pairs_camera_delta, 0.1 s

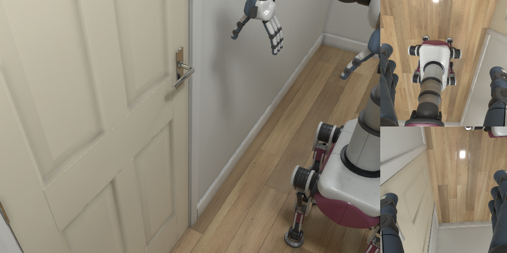R 210 -274 1269, 0 75 66, 86 34 -38, 126, tips 0 -75 145, 23 73 147, 0 73 147, -23 73 147. L 456 -107 977, 0 75 66, -86 -34 38, 126, tips 0 76 145, 23 -74 147, 0 -74 147, -23 -74 147. Camera 1753, 0 -75 -66

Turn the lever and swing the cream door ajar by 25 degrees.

R: position x=-13 y=+5 z=+1 grip=-16 thumb thumb_x=+0 thumb_y=+12 thumb_z=+0 index index_x=+0 index_y=-12 index_z=+0 middle middle_x=+0 middle_y=-12 middle_z=+0 ring ring_x=+0 ring_y=-12 ring_z=+0 | L: position x=+7 y=+3 z=-3
